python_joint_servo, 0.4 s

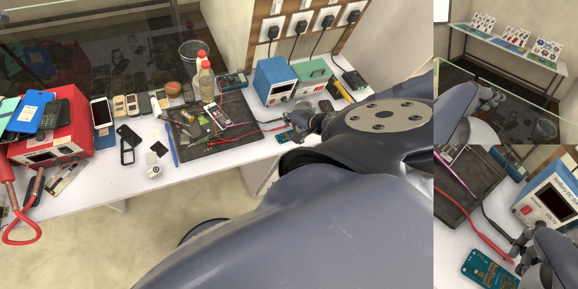R joints 50 100 -117 121 -23 -35 116, 258 -479 26, -2 -6 -100, 97 -25 0, 29, tips 16 17 107, 16 77 107, 6 44 74, -10 40 66, -22 39 59. L joints 69 34 -37 122 46 -86 102, 554 63 505, 33 -75 -57, -93 -37 -6, 96, tips 15 12 123, 21 -106 124, 4 -106 125, -13 -107 122, -28 -104 102. Torso joints 730. Base. Head -35 62. Camera 102 -37 662, 38 -27 -89, -58 -82 0
right.servo_j([0.870, 1.750, -2.040, 2.116, -0.394, -0.610, 2.022])
right.gripper.move(0.029)
right.move_thumb(0.016, 0.017, 0.107)
right.move_index(0.016, 0.077, 0.107)
right.move_middle(0.006, 0.044, 0.074)
right.move_ring(-0.010, 0.040, 0.066)
right.move_little(-0.022, 0.039, 0.059)
left.servo_j([1.204, 0.585, -0.649, 2.121, 0.800, -1.506, 1.779])
left.gripper.move(0.096)
left.move_thumb(0.015, 0.012, 0.123)
left.move_index(0.021, -0.106, 0.124)
left.move_middle(0.004, -0.106, 0.125)
left.move_ring(-0.013, -0.107, 0.122)
left.move_little(-0.028, -0.104, 0.102)
torso.move(0.730)
base.move(0.000, 0.000, 0.000)
head.move(-0.616, 1.089)

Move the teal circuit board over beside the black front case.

right.servo_j([0.875, 1.686, -2.096, 2.057, -0.512, -0.614, 2.161])
left.servo_j([1.204, 0.585, -0.648, 2.122, 0.800, -1.506, 1.780])
